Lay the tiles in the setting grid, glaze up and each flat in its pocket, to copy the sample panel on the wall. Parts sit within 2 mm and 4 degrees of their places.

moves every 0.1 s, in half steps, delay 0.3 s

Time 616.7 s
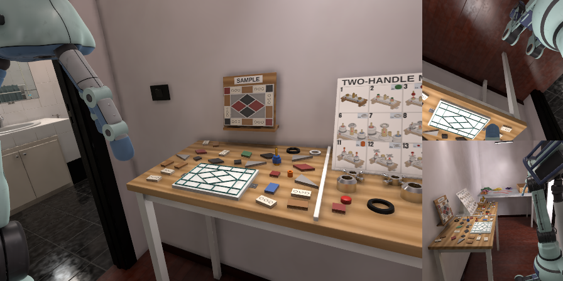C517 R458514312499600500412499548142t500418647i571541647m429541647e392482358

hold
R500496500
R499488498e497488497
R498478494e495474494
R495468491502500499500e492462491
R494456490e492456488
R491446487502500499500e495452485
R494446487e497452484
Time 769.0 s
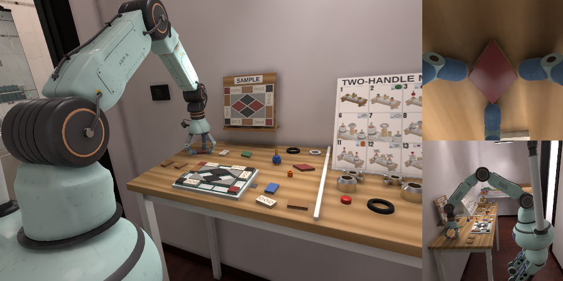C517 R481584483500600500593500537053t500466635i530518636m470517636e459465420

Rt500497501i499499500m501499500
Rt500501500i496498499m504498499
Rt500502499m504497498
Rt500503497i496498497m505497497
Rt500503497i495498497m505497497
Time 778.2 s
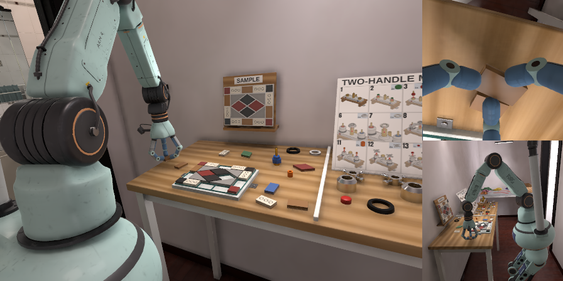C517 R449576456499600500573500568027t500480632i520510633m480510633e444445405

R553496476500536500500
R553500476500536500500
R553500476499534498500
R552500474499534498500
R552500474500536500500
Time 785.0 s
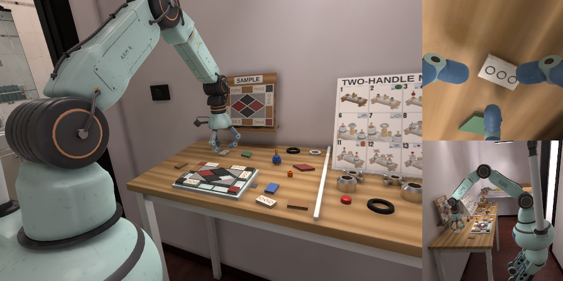C517 R502579471501600500556500583048t500468633i527516632m472516633e469461412

R502510499501500502500t500505500i496497500m505497500
R502520499
R500522500i496498500
R500516500t500506500i496498500m504498500
R500508500t500506500i496498500m504498500
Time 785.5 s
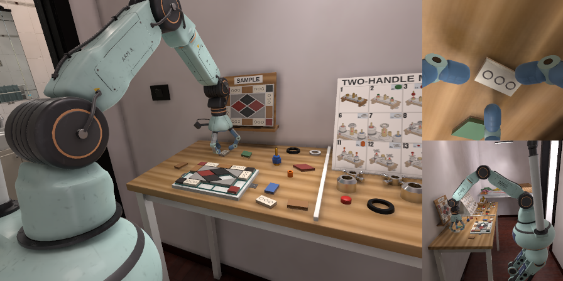C517 R502581471500600500554500584044t500470633i526515632m474515633e469462413

Ri496498500m504498500
Rt500503500i496498500m504498500
Rt500502500i496498500m504498500
Rt500503500i500499500m501500500
Rt500503500i500500499m500500499
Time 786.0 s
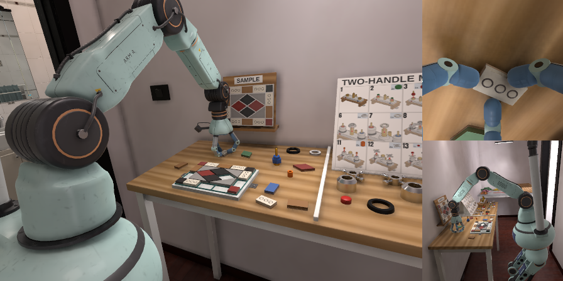C517 R502584471500600500554500584030t500478633i520512632m480512633e470464414

Rt500500499i497499498m503499498
Rt500500498i494497497m506497497
Rt500502497i492496496m508496496
Rt500503498m508496496
R499496498
R496478493
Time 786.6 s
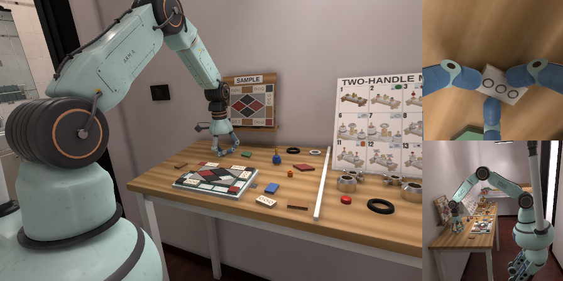C517 R502584471500600500554500584027t500480632i520510633m480510633e470464414

R490456485500498500500
R473452460
R458458436500498500500m508498496
R451474421500496500500
R448490415
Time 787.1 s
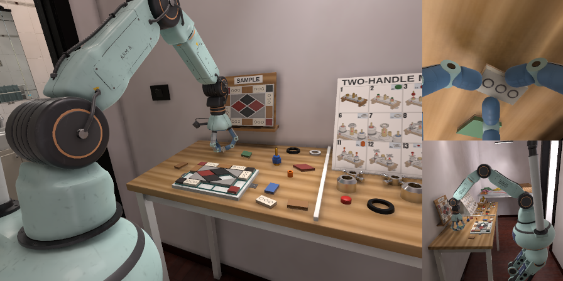C517 R501577468500600500553500585027t500480631i520510633m480509633e469460412

R443498412498498501500
R444500414498496501500
R446500412
R447500414499498498500t500502499
R447504417499498498500
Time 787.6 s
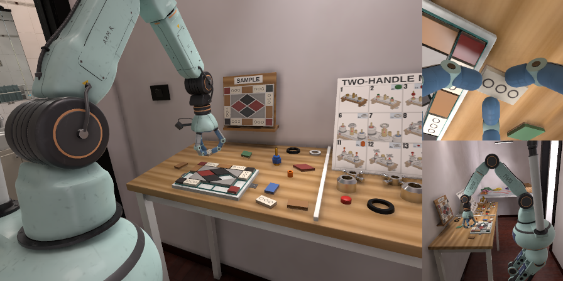C517 R486573446500600501551499586026t500480631i520510633m480509633e461445399

R450508424498498501500
R465514443498498501500
R477520464498498501500
R488514484
Rm509499496
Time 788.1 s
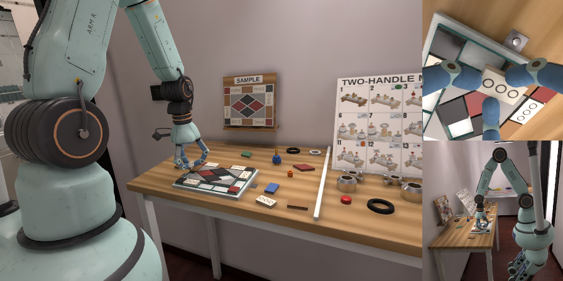C517 R472574424501600501549499587026t500480631i520510633m480509633e454436387

R500500500
hold
R500502500i491497496
R500504500
R500508500
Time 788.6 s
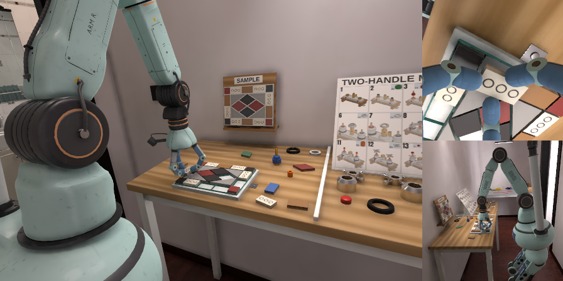C517 R470577421500600500548500588026t500480631i520510633m481510633e453436387

R500508500i491497495
R500508500
R500510500
R500510500
R500506500
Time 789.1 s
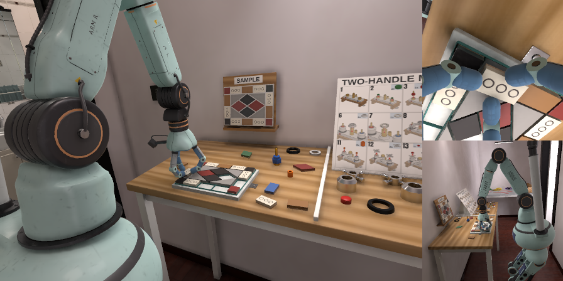C517 R470578421500600500548500588026t500481631i520510633m481510633e454436389

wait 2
Ri493498496m506499497
Rt500501500i498499499m502500499
Rt500499500i501501500m499501500
Rt500496500i503502500m497502500
Rt500495500i504503500m496502500
Rt500495500m497502500
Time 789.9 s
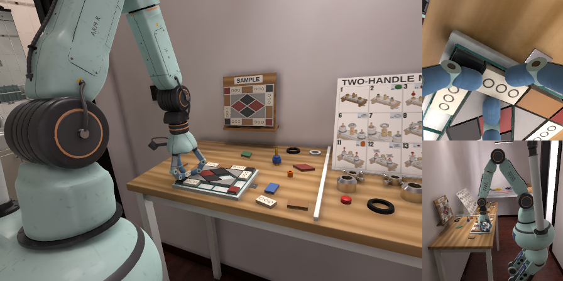C517 R470580421500600500548500588026t500481631i520510633m481510633e455437390

Rt500497501i501502500m498502500
Rt500498501
Rm500501500
Rt500499500
hold
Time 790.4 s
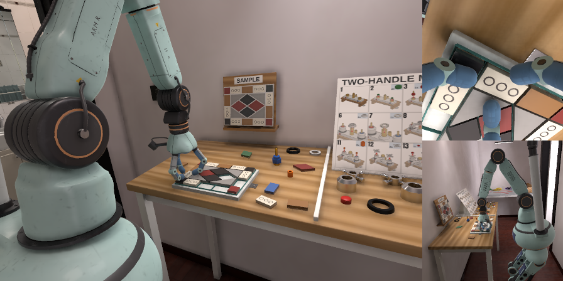C517 R470580421500600500548500588036t500475632i524513633m477513633e455437390

hold
R496484511500504500500t500494500i504503499m495503500
R491468523498506501500
R484468546498510501500
R476478568500514500500i502501500
R473490582500516500500
R471500586500518500500
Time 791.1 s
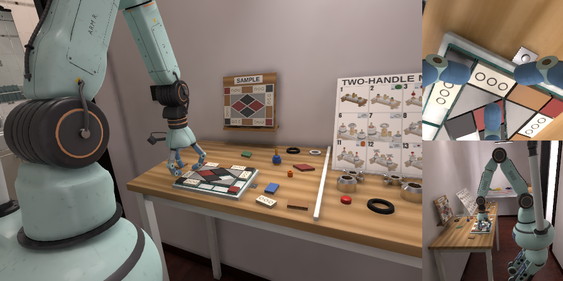C517 R469575424500600500551500586046t500468632i526515632m473515633e453436388

R473512579500516500500
R476520571501514502500
R484526546501510502500
R491528523501506502500
R498518510
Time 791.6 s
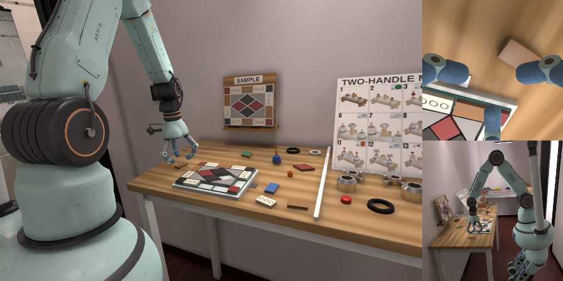C517 R462575446501600499564500577048t500468632i528516632m472516633e450440397

hold
hold
hold
R499510498t500505500i496498500m505497500
R497520500502500499500
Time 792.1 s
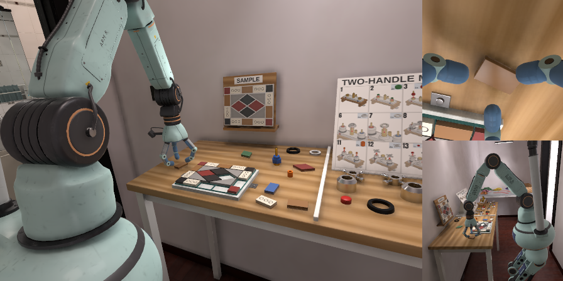C517 R460580451500600499567501575048t500468632i528516632m472516633e450445404

R497520500i496498500
R500514500t500506500i496498500m505497500
R500508500500498500500t500506500i496498500m505497500
Ri496498500
R500500500t500503500i496497500m505497500
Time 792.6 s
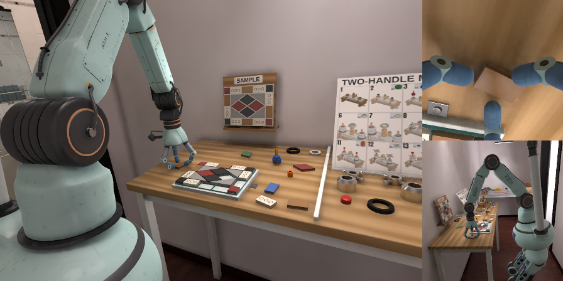C517 R460583451500600500567500575039t500473632i524514632m477513633e450447406

Rt500502500i496497500m505497500
Rt500503500i501500500m500500499
Rt500499500i498500499m502500499
Rt500500499i495498497m505498497
Rt500502498i492496496m508496496
hold
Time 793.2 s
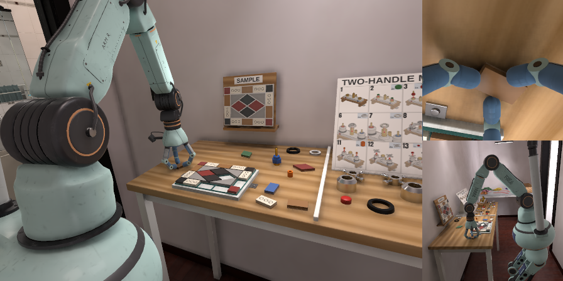C517 R460584451500600500566500575028t500479633i521511633m481510634e450447406

hold
R505476493
R514454485500498500500
R534448466500494500500
R555458445500492500500
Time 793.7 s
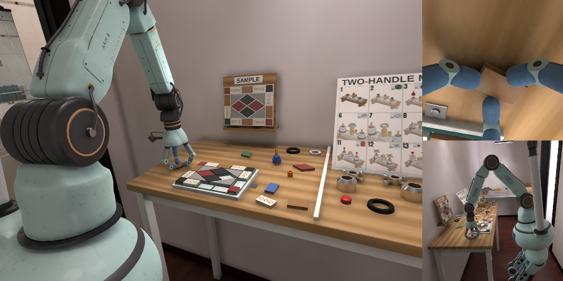C517 R460584451500600500566500575028t500479632i521510633m481509633e450447406

R569474433500492500500
R574490426499492498500
R574498426499492498500
R575500425499490498500
R575500425499490498500
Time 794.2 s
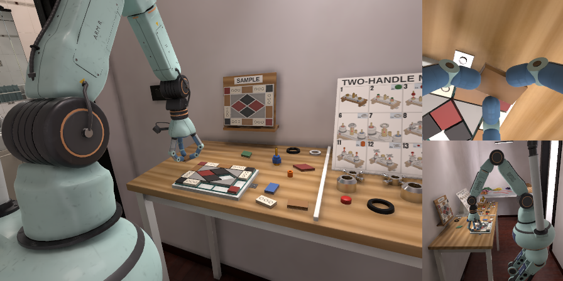C517 R471573439500600501562500579027t500479632i521510633m481509633e453439393

R575500425499492498500
R575500425499492498500
R572502425499492498500
R571506426499492498500m509497495
R566510433499492498500
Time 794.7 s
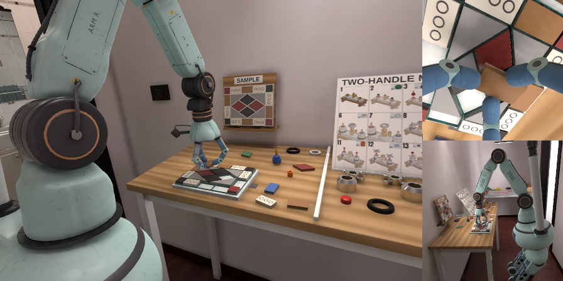C517 R491572419500600501555500583027t500479632i521510633m481509633e460436384

R550518451497494497500
R532522467496496498500
R515516484
R506506495
hold
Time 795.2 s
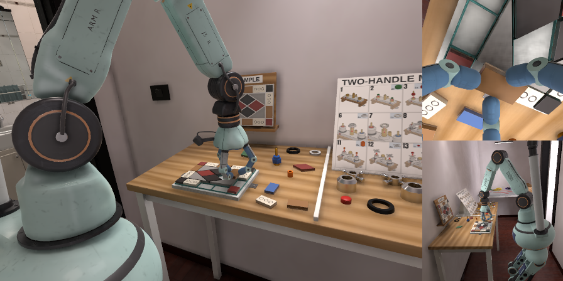C517 R508575401500600501549499587027t500479632i521510633m481509633e469438379

hold
R497502503502498499500
R495506504
R496508501
R499508498
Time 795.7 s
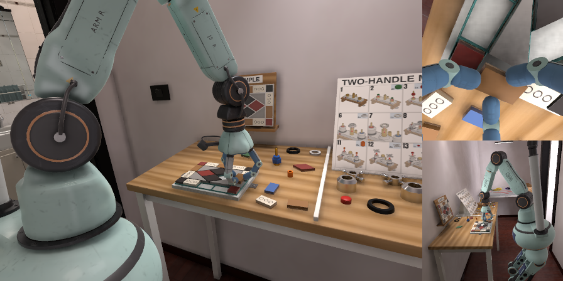C517 R510577399500600500548500588027t500479632i521510633m481509633e472439380

R500510500
R500510500
R500508500
hold
hold
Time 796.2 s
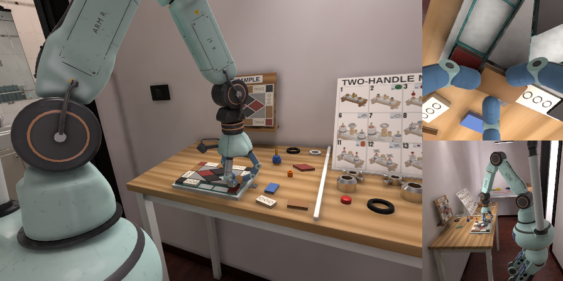C517 R509579400500600500547500588027t500479632i521510633m481509633e473440380

hold
Rt500501499i496499498m504499498
Rt500501500i499500500m501500500
Rt500498500i502501500m498501500
Rt500495500i504502500m496502500
Rt500494501i505503500m494504500
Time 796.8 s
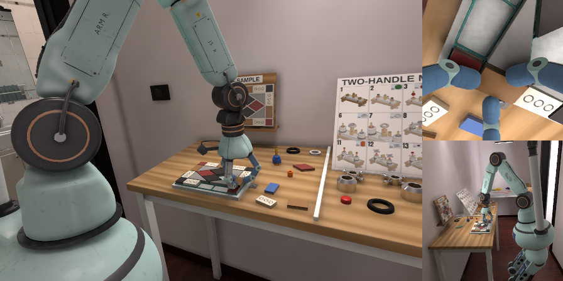C517 R509580400500600500547500588027t500479632i521510633m481509633e473440381

Ri503503500
Ri501502500m498503500
Rt500499500i499501500
hold
hold
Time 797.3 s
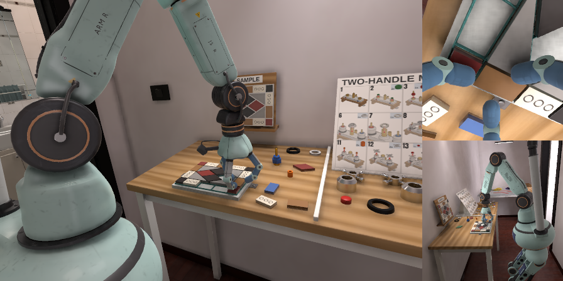C517 R509580400500600500547500588039t500473633i525513633m476513633e473440381

hold
Rm500500499
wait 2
R512480505500492500500t500495500i504502500m496502500
R529462512500484500500
R549464521500476500500
R566478528500470500500t500499500
R574490531500466500500
R577498531500464500500
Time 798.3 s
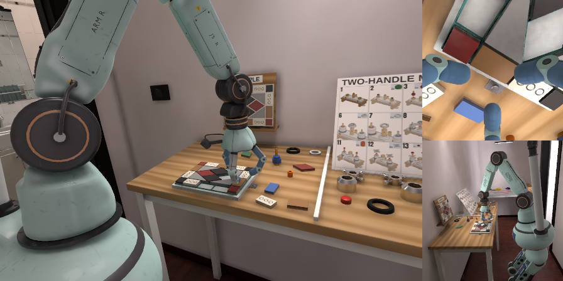C517 R514574401500600500540500592046t500468633i527515633m473515633e472439380

R577500531500464500500
R577500531499466498500
R577502531499466498500
R577502531502464499500
R577502531502464499500
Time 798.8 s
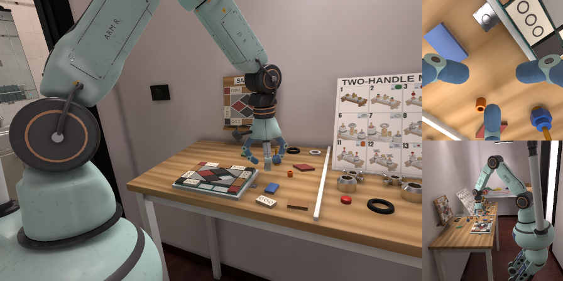C517 R534572410499600500509500600048t500468633i528516633m472516633e481446382

R576502533502466499500
R574510531502468499500
R569520528500468497500
R549530521499474498500
R530532514500482500500
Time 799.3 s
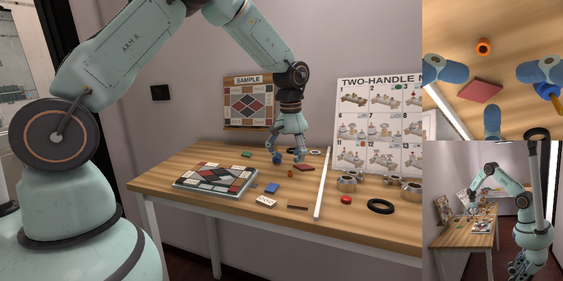C517 R555573419499600500476500597048t500468633i528516633m472516633e492457387

R512522505502490499500
hold
R500500500
hold
hold
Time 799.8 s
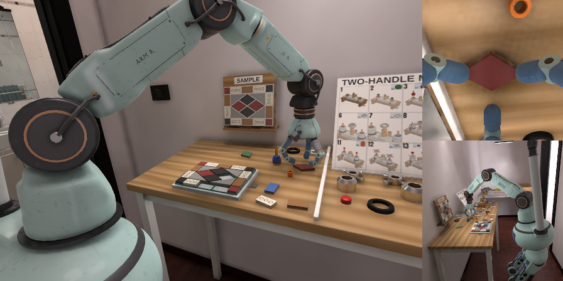C517 R565579422499600500458500591048t500468633i528516633m472516633e500469390

R502506499
R502510499499500498500
R502516499
R500518500
R500514500
R500510500
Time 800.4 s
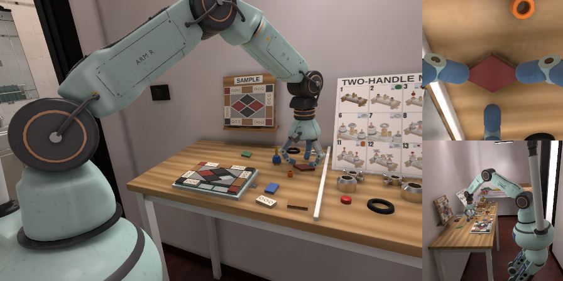C517 R565580422500600500458500591048t500468633i528516633m472516633e501470390

hold
hold
hold
R499500498t500505500i496498500m504498500
R499500498503498500500
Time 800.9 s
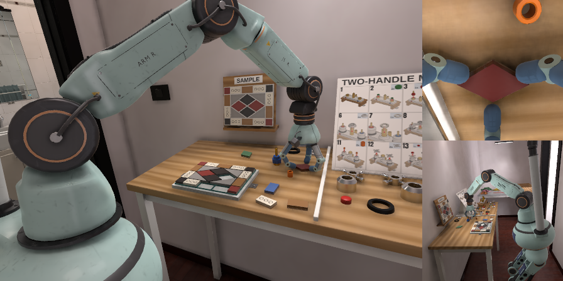C517 R565584422500600499458501591048t500468633i528516633m472516633e502472391

Ri495498500m504498500
R500500500500500500500t500506500i495497500m504498500
Rt500502499i499499499m501499499
R500502500t500504498i496498497m504498498
R499498498t500505496i493496495m507496496
R496474498t500505497i492496496
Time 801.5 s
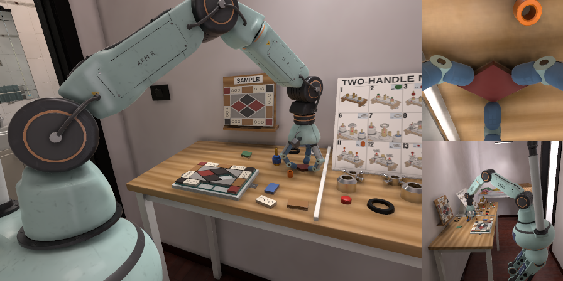C517 R565583422500600501458500591040t500472633i524514634m475514633e501471390

R486450496500498500500t500503499i494498498m505497498
R453448488500496500500t500503499
R422462480500496500500i495500498m506496497
R402478478498496501500i495500498m507496497
R392492482498496501500t500504498i494499497m508496496
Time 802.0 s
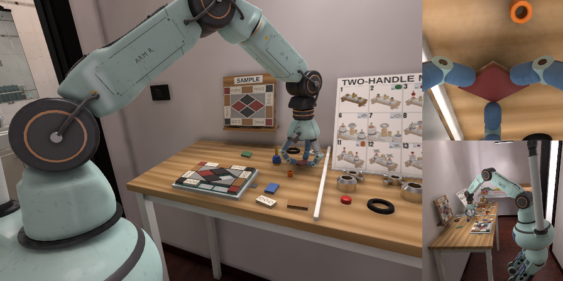C517 R564578422500600500457500590039t500474632i524512632m475515633e499467389

R389498487498496501500i493499497m508495496
R389500487498496501500
R387500489498496501500
R390500489500496503500
R390502489500496503500
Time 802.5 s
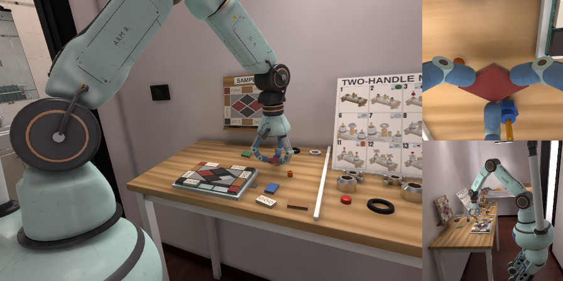C517 R538573417501600500454500589039t500474632i524513633m475515633e484450386

R401506490498496501500i494500497m508496496
R423514493498496501500i493500497
R448520495
R475514498t500503499i494500498
R494504500t500502499i495500498m507496496
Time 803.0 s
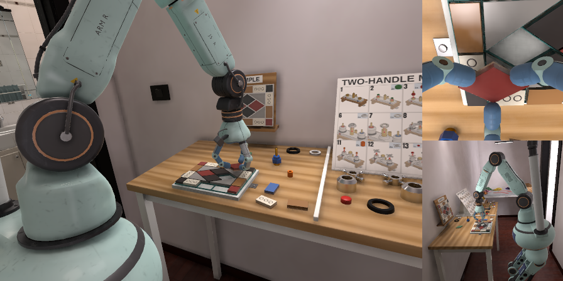C517 R508574414501600500451501587039t500474632i523513632m474514633e469440384

hold
hold
R502504499504498502500
R503508495507496499500
R503508495504496499500
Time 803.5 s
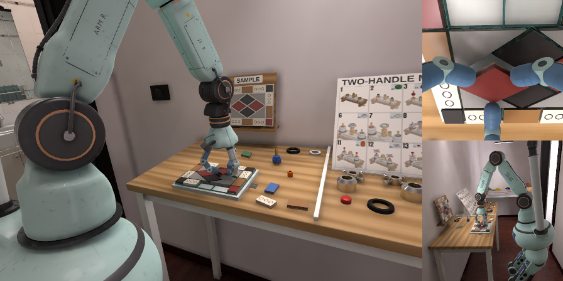C517 R501576413500600499450501586039t500474632i523513632m474515633e467439385

R502508499
R501510502
R500510500
R500506500
R500502500
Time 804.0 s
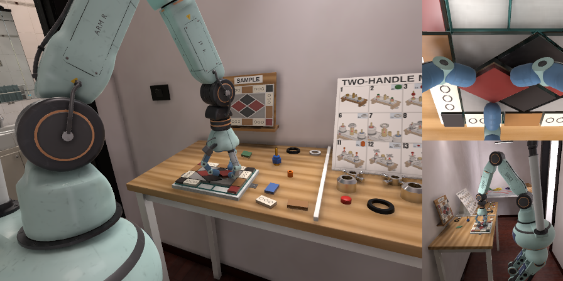C517 R502578412500600503448498585039t500474632i523513632m474515633e468440385

Ri496500499m508496496
hold
Rt500501500i497500499m506497497
Ri499500500m502499499
Rt500499500i501501500m499500500
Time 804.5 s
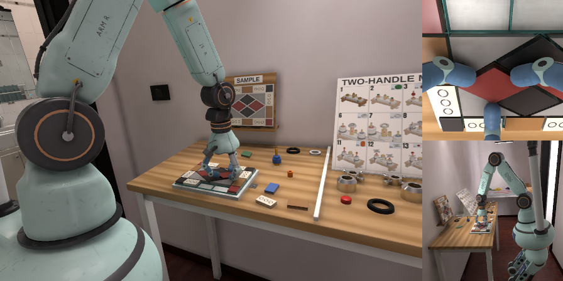C517 R502580412500600503448498585039t500474632i523513632m474515633e469441386

Rt500497500i503502500m497502501
Rt500495500i505503500m495503503
Rt500495501i504502501m497502501
Rt500496501m499500500
Rm500500499
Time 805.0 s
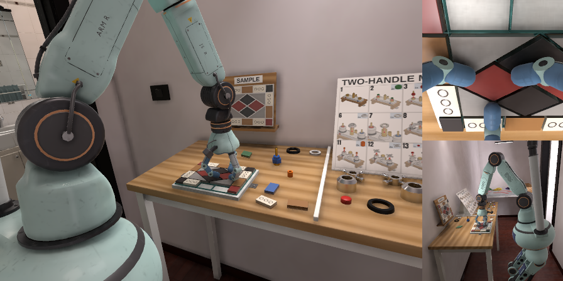C517 R502580412500600503448498585041t500473633i524514633m474515633e469441386

hold
hold
R506482489500510500500i500500499m501500499
R514466477500520500500
R524468464500528500500t500500499
R530480455498534501500
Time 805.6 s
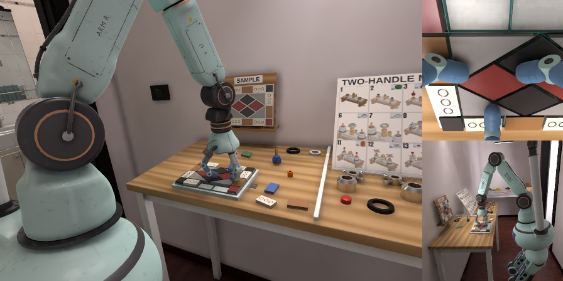C517 R502580412500600503448498585049t500468633i528516634m471516634e469441386

R533490453498536501500
R533496453498536501500
R534498450498538501500
R534500450497536500500
R534502450497536500500
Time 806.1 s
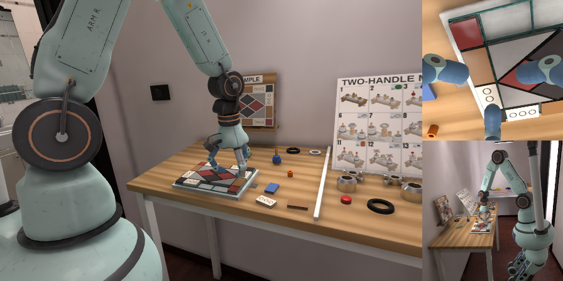C517 R509573403500600502472498596048t500468633i528516633m472516633e468437379

R534504450497536500500
R534510450499536498500
R532518454499536498500
R524526466497530500500
R514530477498524501500
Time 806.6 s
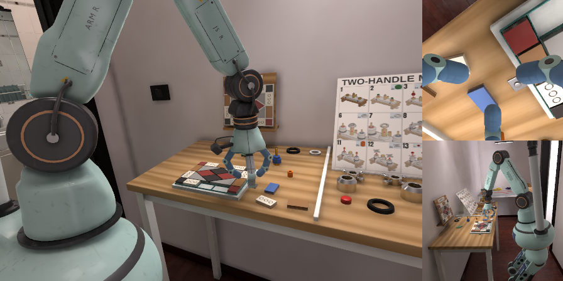C517 R518573389500600501507499600048t500468633i528516633m472516633e473438374

R508522488500514500500
hold
hold
hold
R500510503499498498500t500504500i496497500m504497500
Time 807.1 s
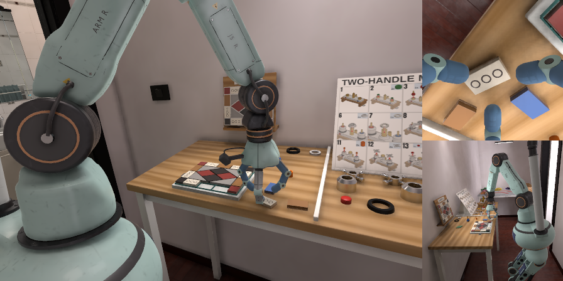C517 R523579381500600500532500595048t500468633i528516633m472516633e481442372

R500520503499496498500
R498522501i496498500
R500516500t500502500i496498500m505497500
Rt500507500i496498500m505498500
Rt500506500i496498500m505498500
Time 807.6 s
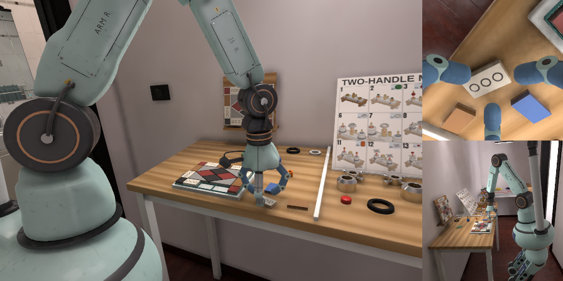C517 R523582381501600500530500595043t500470633i525514633m474514633e482443373

R500500500i496498500m505497500
Rt500503500i496498500m505497500
Rt500498500i496497500m500499499
Ri496497500
Rt500501499i499499499m503498498
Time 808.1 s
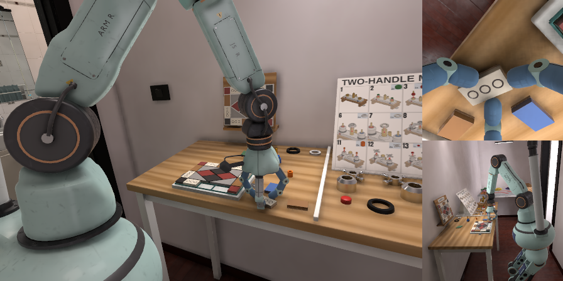C517 R523584381501600500530500595030t500477633i520511633m480512633e484444374

Rt500504498i497499498m506497497
Ri499500498m505497498
Ri499500499
R500498500i498499499m505496497
R495480504500496500500t500504498m505495497
